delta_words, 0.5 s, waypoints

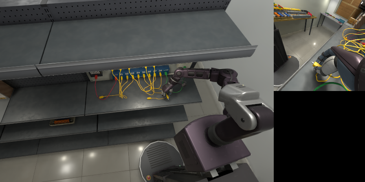R 220 884 465, 18 95 -26, -94 10 -31, 9, tips 13 29 104, 18 52 105, 3 51 105, -11 46 102, -23 48 92. Base. Camera 2001, -1 87 50, 100 1 0

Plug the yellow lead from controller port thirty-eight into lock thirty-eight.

R left 30 up 50 away 43 tipnear 15 cw 34 tipright 1 close 9t500513496i500492497m500495498r500499500l500500500 B500500500
